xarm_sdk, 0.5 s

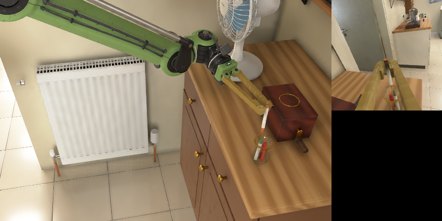R 748 712 196, 91 -35 -21, -36 -93 0, 6. Camera 917 7 784, -41 62 -66, 83 56 0
arm.set_servo_cartesian([748.3, 711.6, 196.1, -179.3, -77.7, -21.6])
arm.set_gripper_position(53)

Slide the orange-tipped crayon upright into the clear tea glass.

arm.set_servo_cartesian([749.3, 714.3, 145.8, -179.4, -77.7, -21.5])
arm.set_gripper_position(66)
